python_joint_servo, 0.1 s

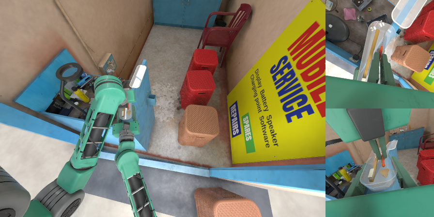R joints -67 -7 26 79 113 21 55, 332 363 254, 63 77 0, 77 -63 0, 58. L joints 14 -53 76 99 28 -125 75, 366 391 250, 28 33 -90, 77 -63 0, 6. Torso joints 312. Base. Camera 248 43 756, 35 32 -88, 67 -75 0
right.servo_j([-1.162, -0.115, 0.461, 1.379, 1.968, 0.367, 0.968])
right.gripper.move(0.058)
left.servo_j([0.243, -0.932, 1.330, 1.725, 0.496, -2.174, 1.306])
left.gripper.move(0.006)
torso.move(0.312)
base.move(0.000, 0.000, 0.000)

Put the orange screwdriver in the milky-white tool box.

right.servo_j([-1.162, -0.115, 0.461, 1.378, 1.969, 0.367, 0.967])
right.gripper.move(0.046)
left.gripper.move(0.021)
